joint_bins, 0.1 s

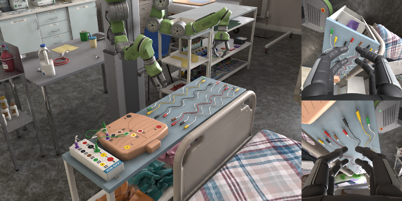R joints 24 -18 83 54 132 160 -60, 482 -284 170, 14 31 -94, -91 42 0, 17, tips 18 -17 147, 18 16 147, -18 16 147, -18 -17 147. L joints 25 -21 89 49 86 -153 -105, 479 289 171, 15 -30 -94, 90 44 0, 17, tips 18 16 147, 18 -16 146, -18 -16 147, -18 16 147. Torso joints 723. Base. Camera 1432 -1327 855, -62 63 -48, 73 69 -3

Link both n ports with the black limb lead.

128 128 128 128 128 128 128 35 128 128 128 128 128 128 128 128 128 128 128 128 114 127 123 137 109 126 130 58 128 132 128 128 124 128 128 124 128 128 132 128 128 128 128 128
